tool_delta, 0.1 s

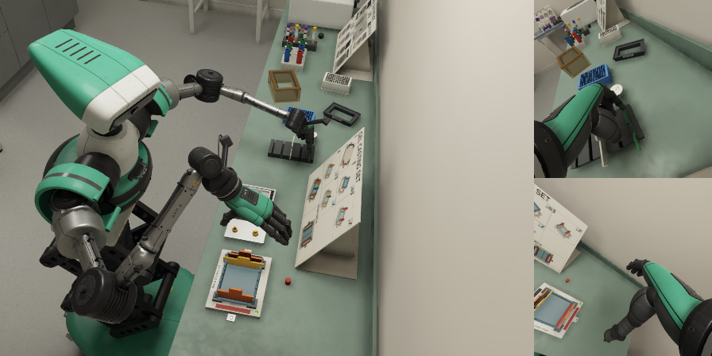R 24 830 682, 0 100 0, 99 0 -16, 96, tips 15 -24 116, 21 118 117, 4 119 118, -13 119 114, -28 115 94. L 241 1175 1390, 26 96 -6, -18 -1 -98, 21, tips 15 -21 124, 15 -71 125, 6 -43 73, -10 -40 65, -21 -39 59. Base. Camera 2031, 4 70 71, 100 -6 0

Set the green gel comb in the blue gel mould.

R500500500t500500500i500501500r500501500l501500500 L500500500500500500485t500495499i500505499m500500496r500499496l501500497 B500500500
